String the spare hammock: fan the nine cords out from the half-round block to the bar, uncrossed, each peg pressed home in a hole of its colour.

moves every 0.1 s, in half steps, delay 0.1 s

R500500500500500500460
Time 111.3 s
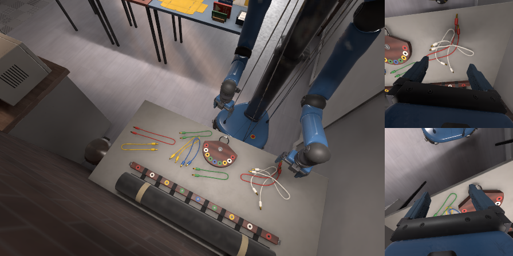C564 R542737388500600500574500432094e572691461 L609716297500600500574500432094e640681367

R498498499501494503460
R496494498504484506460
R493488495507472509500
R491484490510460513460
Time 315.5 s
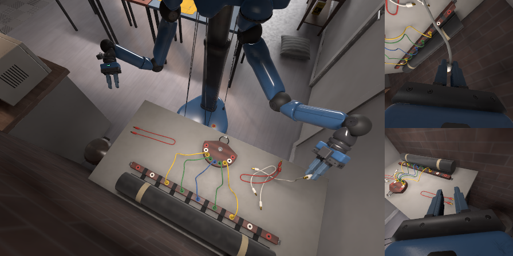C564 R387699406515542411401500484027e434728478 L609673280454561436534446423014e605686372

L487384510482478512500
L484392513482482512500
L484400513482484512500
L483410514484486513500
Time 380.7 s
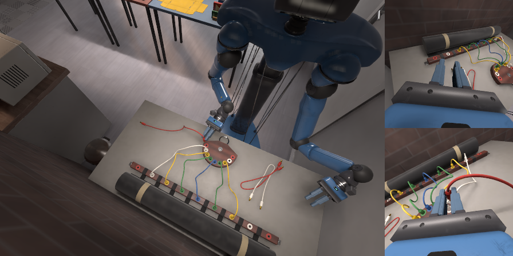C564 R514743345444533424423513562014e536739467 L624715259421543455451501587022e651744341

R514552497521472507500
R507538499511484505500
R504528500504492502500
R502516501
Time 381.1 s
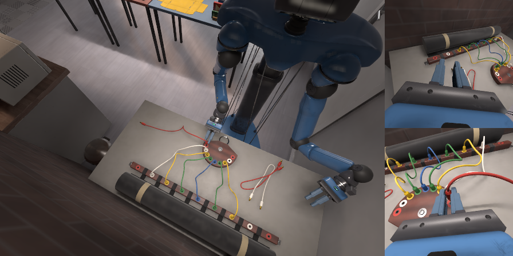C564 R517755344459542419411500545014e544737471 L624715259421543455451501587022e651744341

R500508500
hold
hold
hold
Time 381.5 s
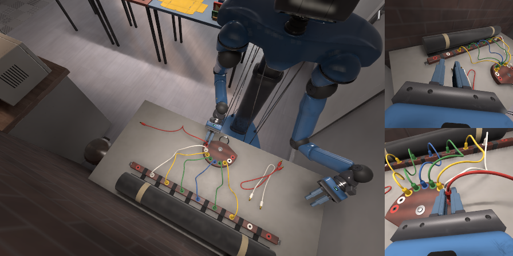C564 R518757344460542419410500544014e545737472 L624715259421543455451501587022e651744341

R499502502500502500500
R499504502
R499508502
R500510500
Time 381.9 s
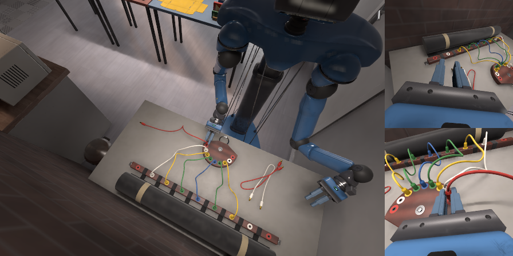C564 R518758344460542419410500544014e544737472 L624715259421543455451501587022e651744341

R500510500
R500508500
hold
R499504502
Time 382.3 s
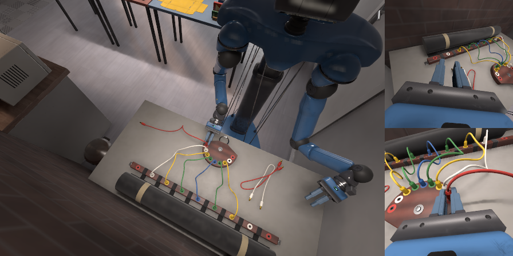C564 R518759344460542419410500544014e544737472 L624715259421543455451501587022e651744341

hold
hold
R500514500503490499500
R500524500503484499500
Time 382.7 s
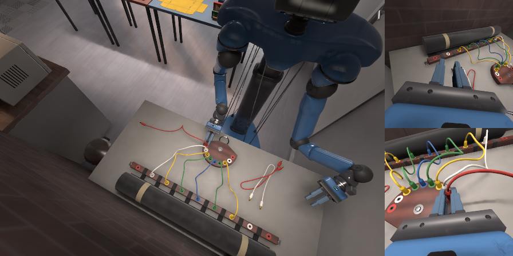C564 R518760344460542419410500544014e544737472 L624715259421543455451501587022e651744341

R499524502501498498500
R499526502505518498500
R499526502507526499500
R499524502505512498500
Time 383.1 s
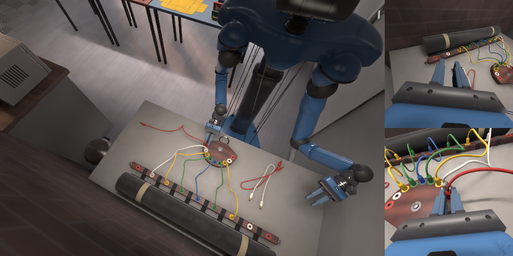C564 R518763344460542419410500544014e545737472 L625715260421542455451501587022e651744341

R500526500506490496500
R501528503509476495500
R499526502508482497500
R499524502508504497500
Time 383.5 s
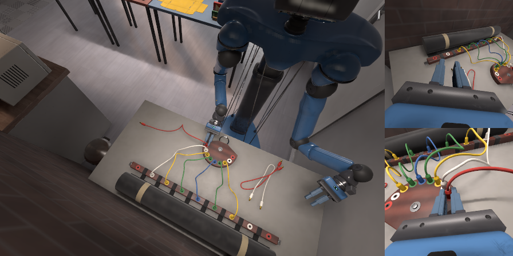C564 R518763344463542417409500541015e547736472 L624715260421542455451501587022e651744341

R499522502508520497500
R499512502505514498500
R498502499503500499500
R498500499502496501500
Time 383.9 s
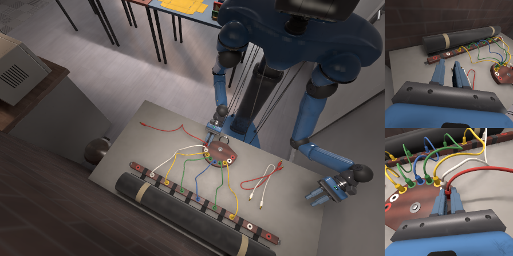C564 R518763344458542420411500546014e542737471 L624715260421543455451501587022e651744341

R500498500500498500500
hold
hold
R499496502
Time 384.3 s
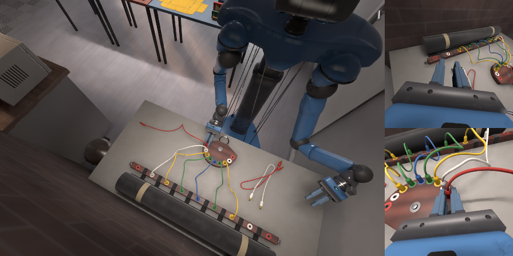C564 R518763344460543419411500545014e544737472 L624715259421543455451501587022e651744341

R499494502
hold
hold
hold
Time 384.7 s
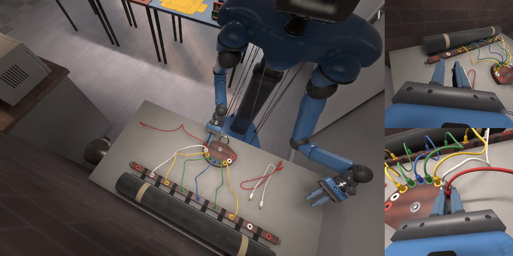C564 R518763344460543419410500545014e544737472 L624715259421543455451501587022e651744341

R499494502499500502513
hold
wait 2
R499500502
hold
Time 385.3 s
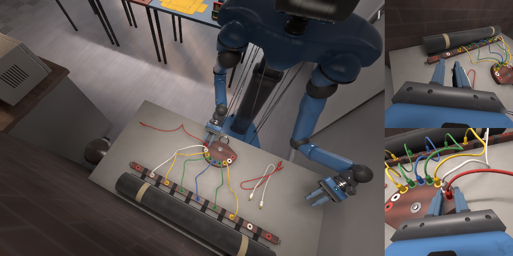C564 R518763344460543419410500545027e544737472 L624715259421543455451501587022e651744341

R505496509
R515488526
R521482542
R524478552
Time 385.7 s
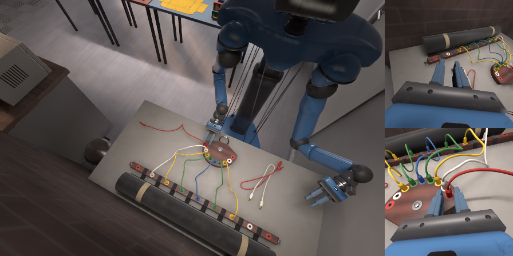C564 R519761347460543419410500545027e542735474 L624715259421543455451500587022e651744341

R526478550500498500500
R527480542500496500500
R522474520496498498500
R507466488493506495500
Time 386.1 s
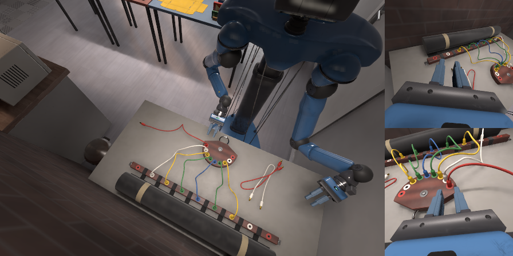C564 R525757358461543418410500543027e523727481 L624715260421542455451501587022e651744341

R476464474492522492500
R433470484492540492500
R403474489490550493500
R390472483488554493500
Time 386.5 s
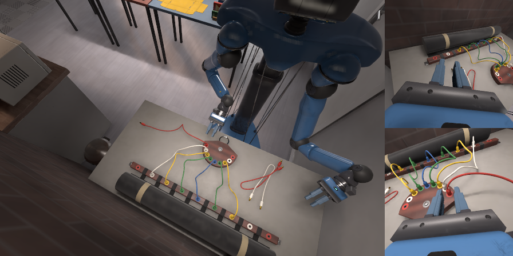C564 R519750355450541423418507557027e528732477 L624715259421543455451501587022e651744341

R383474478486554492500
R378478474488554493500
R374484478491552492500
R373492487494548493500
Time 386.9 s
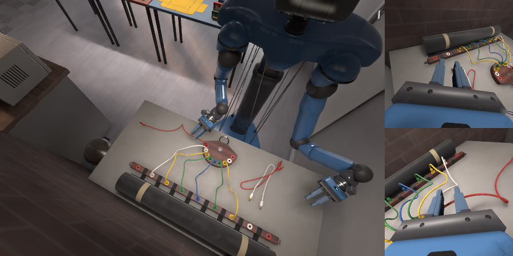C564 R494744350425538445448518583027e547744459 L624715259421543455451501587022e651744341

R373498497497544492500
R373504506499542491500
R375510516502540490500
R378516526506538487500
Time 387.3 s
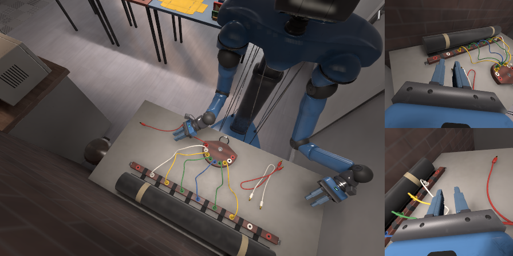C564 R466744349414542472480523595027e547751432 L624715259421543455451501587022e651744341

R380520535508536486500
R384522546509534484500
R392526558507534483500
R399530568508532482500
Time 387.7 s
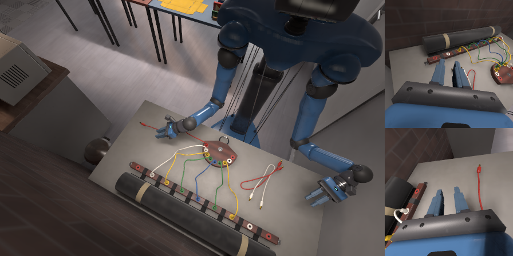C564 R439748357414552498509519598027e536751414 L624715259421543455451501587022e651744341

R405532579509532480500
R413534586509530478500
R429534583509526478500
R451532573506522481500
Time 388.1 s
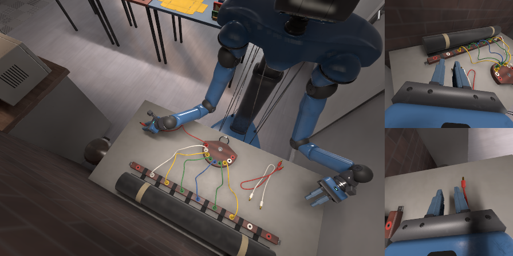C564 R418755374425563521534510593027e521748406 L624715259421543455451501587022e651744341

R473528554504516485500
R492524529504508491500
R502518510504502495500
R505512504
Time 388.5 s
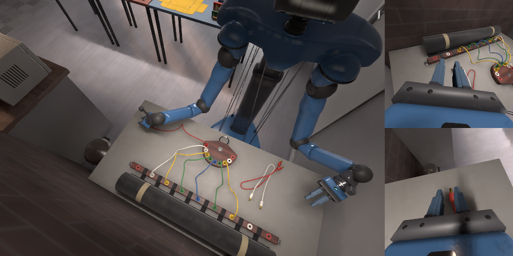C564 R411761385436570532546502589027e514745405 L624715259421543455451501587022e651744341

hold
hold
hold
hold
R499518497501498498500
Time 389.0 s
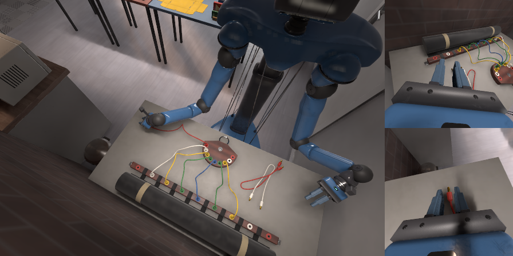C564 R411762386437570533546500589027e514745405 L624715259421543455451501587022e651744341

R497536497499496497500
R499538497
R500532500
R500522500
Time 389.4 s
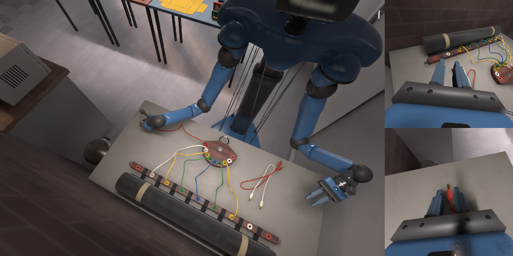C564 R411769385437571532545500589027e515746406 L624715259421543455451501587022e651744341

R500510500
R500504500
hold
hold
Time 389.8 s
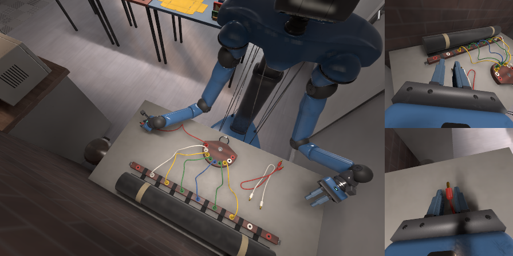C564 R411772385437571531545500589027e515746406 L624715259421543455451501587022e651744341

hold
R502500501500500500473
hold
hold
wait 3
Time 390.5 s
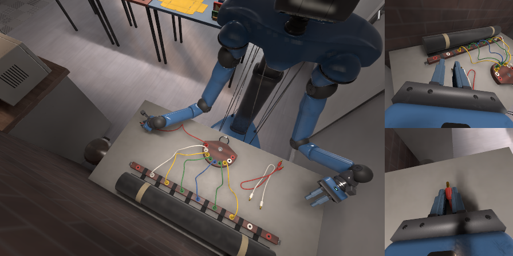C564 R411772385437571531545500589015e516746406 L624715259421543455451501587022e651744341

hold
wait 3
R500478496496502498500
R501458487492506494500
R502452470480512485500
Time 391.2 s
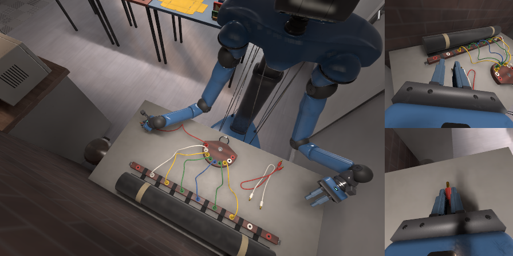C564 R411770385438572531545501589014e515746406 L624715259421543455451501587022e651744341

R504458451467518475500
R503464432461522470500
R505472417458524467500
R505476407456524466500
